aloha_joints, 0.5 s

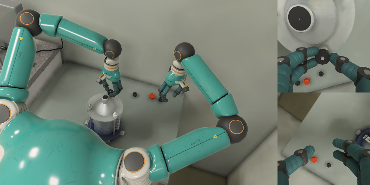R joints 122 81 -66 106 113 -106 -79, 455 -246 263, 0 0 -100, -73 69 0, 31, tips 0 -25 145, 12 23 146, -12 24 147. L joints 149 48 -99 106 -56 76 152, 414 12 207, 0 0 -100, 30 95 0, 17, tips 0 17 145, 12 -16 145, -12 -18 146. Torso joints 394. Base. Camera -238 -270 999, 65 15 -74, 35 -93 12
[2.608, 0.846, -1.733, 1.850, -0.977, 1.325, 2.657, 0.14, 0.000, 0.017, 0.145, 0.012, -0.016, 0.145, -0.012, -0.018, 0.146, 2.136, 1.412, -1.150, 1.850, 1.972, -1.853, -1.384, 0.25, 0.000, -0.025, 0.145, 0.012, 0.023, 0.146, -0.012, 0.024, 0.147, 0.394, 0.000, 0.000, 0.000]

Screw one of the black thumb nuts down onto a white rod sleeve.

[2.464, 0.848, -1.562, 1.812, -1.037, 1.444, 1.670, 0.02, 0.000, 0.006, 0.141, 0.012, -0.010, 0.143, -0.012, -0.008, 0.143, 2.139, 1.413, -1.148, 1.849, 1.973, -1.855, -1.384, 0.24, 0.000, -0.025, 0.145, 0.012, 0.023, 0.146, -0.012, 0.024, 0.146, 0.393, 0.000, 0.000, 0.000]
